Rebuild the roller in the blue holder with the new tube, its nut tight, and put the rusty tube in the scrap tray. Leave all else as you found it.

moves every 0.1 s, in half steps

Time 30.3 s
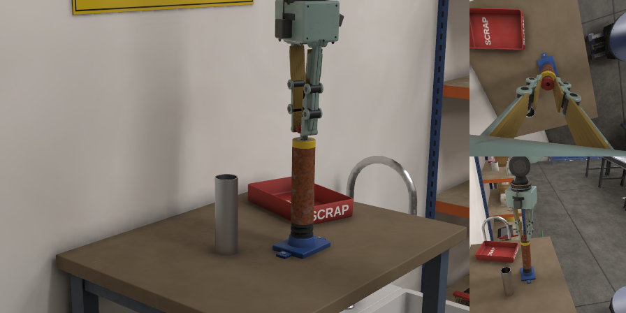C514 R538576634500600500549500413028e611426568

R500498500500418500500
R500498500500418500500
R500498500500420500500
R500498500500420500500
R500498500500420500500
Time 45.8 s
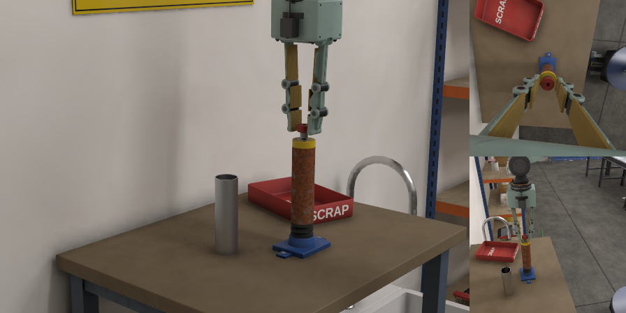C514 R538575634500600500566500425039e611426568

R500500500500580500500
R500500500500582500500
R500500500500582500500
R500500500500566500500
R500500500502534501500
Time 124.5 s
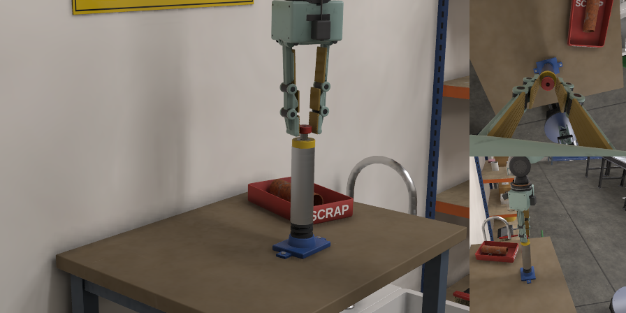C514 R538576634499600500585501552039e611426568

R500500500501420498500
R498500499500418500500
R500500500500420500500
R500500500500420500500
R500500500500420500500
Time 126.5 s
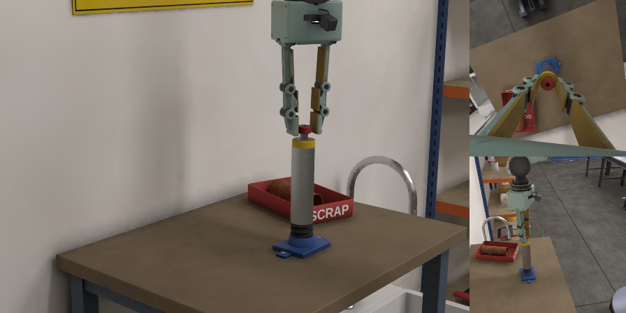C514 R538576634500600500411500455039e611426568

R500500500500460500500
hold
hold
hold
R500500500500514500461
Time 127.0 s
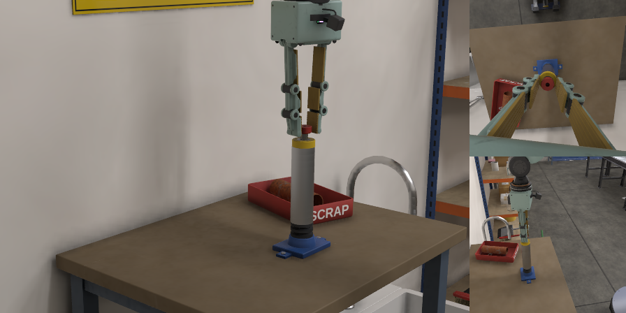C514 R538576634500600500420500440039e611426568

R500500500500530500500
R500500500500552500500
R500500500500572500500
R500500500500580500500
R500500500500580500500
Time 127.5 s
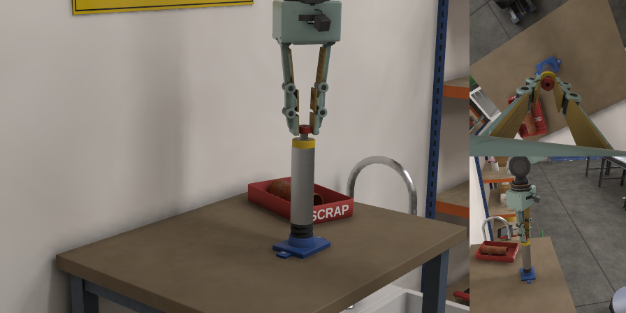C514 R538576634500600500402500481028e611426568

R500500500500580500500
R500500500500580500500
R500500500500580500500
R500500500500580500500
R500500500500580500500
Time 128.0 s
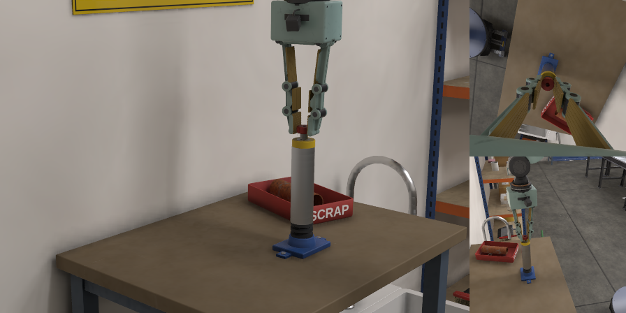C514 R538576634500600500420500560028e611426568

R500500500500580500500
R500500500500582500500
R500500500500582500500
R500500500500580500500
R500500500500580500500
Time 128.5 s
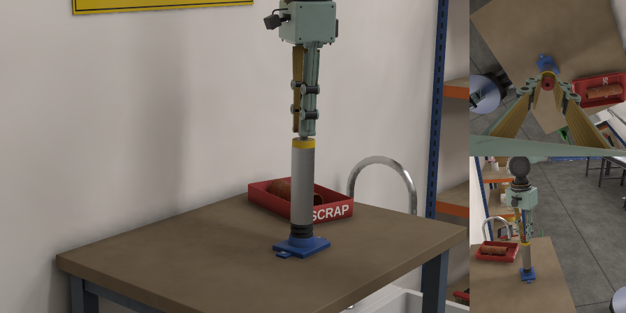C514 R538576634500600500484500599028e611426568

R500500500500580500500
R500500500500580500500
R500500500500580500500
R501500498500580500500
R501500498500580500500
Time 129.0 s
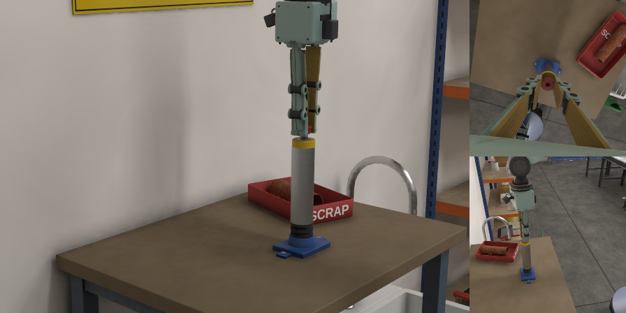C514 R538576634500600500557500582028e611426568

R501500498500582500500
R500500500500582500500
R500500500500580500500
R501500498500580500500
R501500498500580500500
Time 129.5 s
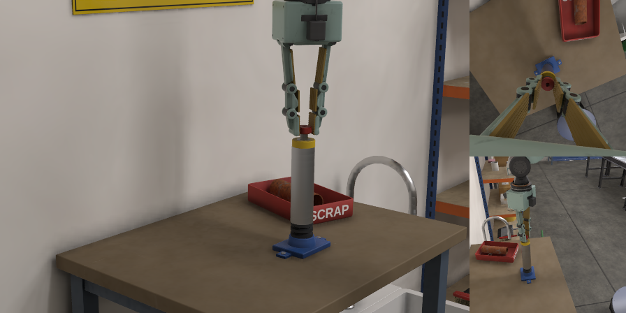C514 R538576634500600500598500520028e611426568

R501500498500580500500
R498500499500580500500
R498500499500580500500
R498500499500580500500
R500500500500580500500
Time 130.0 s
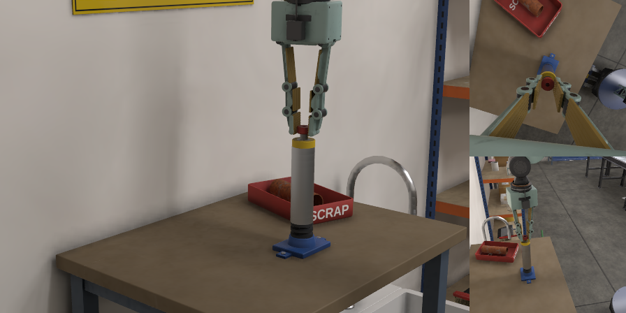C514 R538576634500600500584500446028e611426568

R500500500500580500500
R498500499500580500500
R498500499500580500500
R498500499499580502500
R500500500499580502500
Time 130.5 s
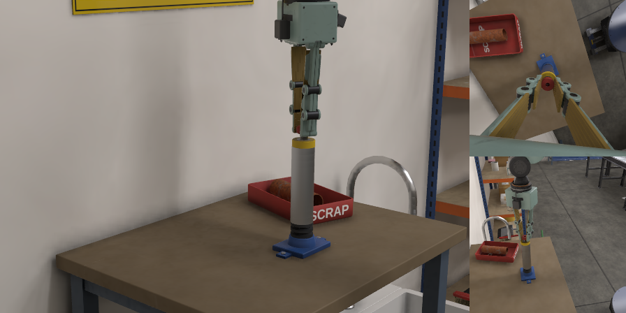C514 R538576634500600500524500403028e611426568

R500500500500582500500
R498500499500582500500
R498500499500580500500
R498500499500570500500
R500500500500540500500
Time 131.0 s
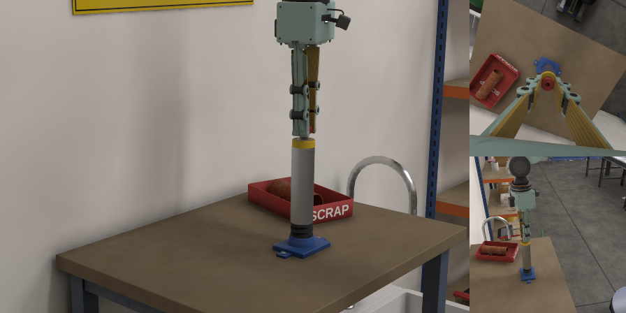C514 R538576634500600500458500409028e610426568

hold
hold
R498498499500486500511
R498498499500470500500
R500498500500446500500
